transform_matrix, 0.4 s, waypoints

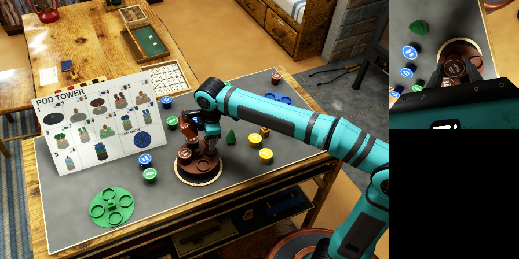R 554 211 139, 0 0 -100, -91 42 0, 50. Camera -93 673 1097, 57 -35 -75, -55 -84 -2
matrix: -0.422 -0.906 -0.005 0.554 -0.906 0.422 -0.002 0.211 0.003 0.003 -1.000 0.139; gripper: 0.050

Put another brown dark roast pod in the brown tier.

matrix: -0.423 -0.906 -0.006 0.554 -0.906 0.423 0.003 0.211 0.000 0.007 -1.000 0.119; gripper: 0.048
